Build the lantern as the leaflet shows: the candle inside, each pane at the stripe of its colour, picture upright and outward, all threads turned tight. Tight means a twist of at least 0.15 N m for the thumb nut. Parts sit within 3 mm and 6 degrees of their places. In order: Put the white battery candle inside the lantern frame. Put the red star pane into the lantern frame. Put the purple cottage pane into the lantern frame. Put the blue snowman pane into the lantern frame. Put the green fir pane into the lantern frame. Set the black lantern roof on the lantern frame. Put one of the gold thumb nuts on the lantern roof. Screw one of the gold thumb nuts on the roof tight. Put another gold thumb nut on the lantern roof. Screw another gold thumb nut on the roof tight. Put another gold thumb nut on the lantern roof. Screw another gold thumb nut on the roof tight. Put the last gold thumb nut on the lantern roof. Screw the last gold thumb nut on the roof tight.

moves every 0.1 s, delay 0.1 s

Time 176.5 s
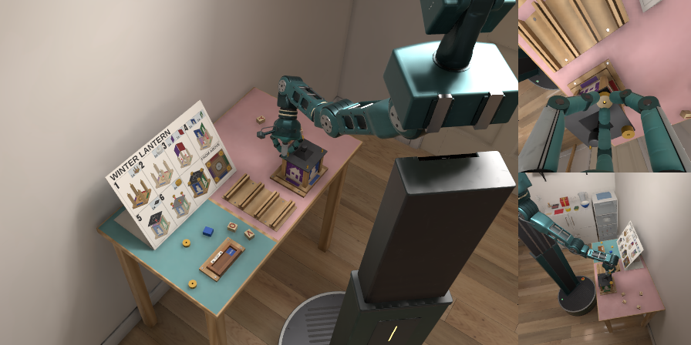C550 R527828546501600501524499597019t500482651i515509651m485509651e559750508

R500500499500559503500
R500500500500559502500
R500500500500559502500
R500500499500559502500
R500500499500559501500
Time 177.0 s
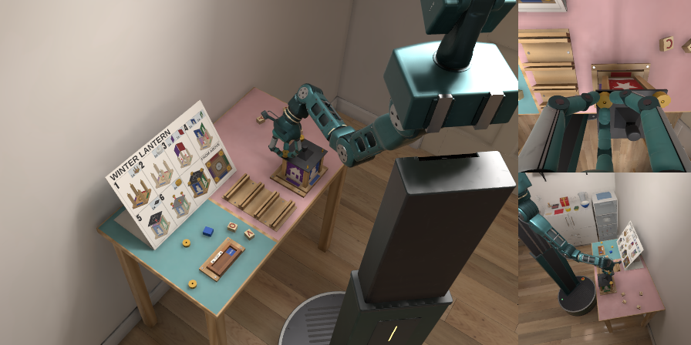C550 R527828546500600500596500528019t500482651i515509651m484509651e570764493

R500500499500559501500
R499500500501557501500
R499500500501554501500
R499500500502537501500
R499500500502517501500
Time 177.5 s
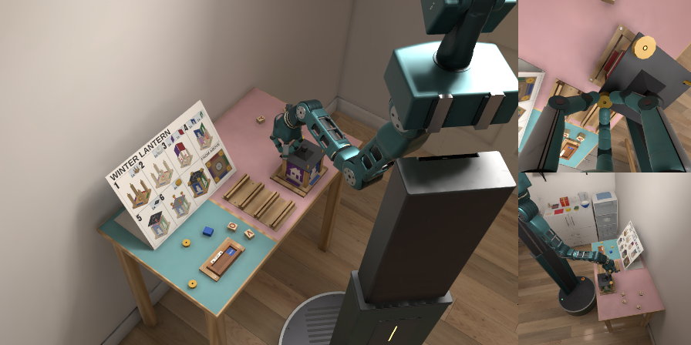C550 R527828546499600500577500436019t500482651i515509651m484509651e574770479

hold
R499500501
Rt500512494i485490491m515491492
R499499501500498500500t500505498i493496497m507496497
R500499500500496500500t500499500i501500500m499500500
R500498500500487500500t500499500
